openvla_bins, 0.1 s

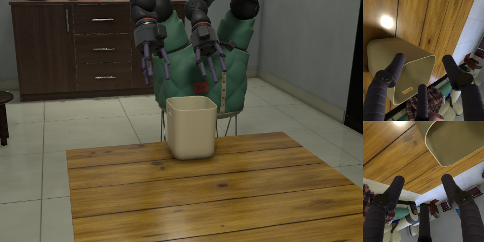R -74 -124 1294, 17 94 -30, 97 -10 23, 56. L 98 -140 1367, 21 88 -43, 76 -43 -49, 56. Camera 1078, 1 -95 -32

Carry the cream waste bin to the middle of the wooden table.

132 130 128 124 129 126 140 124 130 127 123 134 126 138
